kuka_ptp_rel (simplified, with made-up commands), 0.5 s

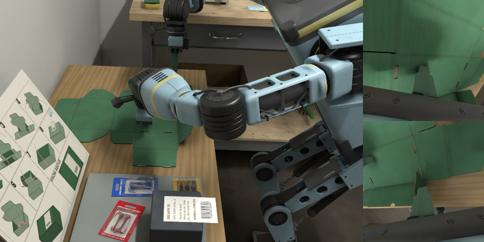R joints 137 41 -108 110 102 -66 64, 487 -140 826, 0 22 -97, 1 -97 -22, 0. L joints 112 28 -93 84 -82 57 -131, 572 48 735, 1 -47 -88, -1 -88 47, 0. Torso joints 305. Base. Camera 496 1166 1450, -3 -84 -54, -100 0 5

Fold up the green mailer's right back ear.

R: PTP_REL {A1 -2.33, A2 -9.71, A3 -2.90, A4 -23.33, A5 -0.78, A6 -8.12, A7 -12.83}
L: PTP_REL {A1 -0.08, A2 -0.08, A3 -0.07, A4 -0.01, A5 -0.10, A6 -0.08, A7 0.08}
SET_torso({t1 1.1})
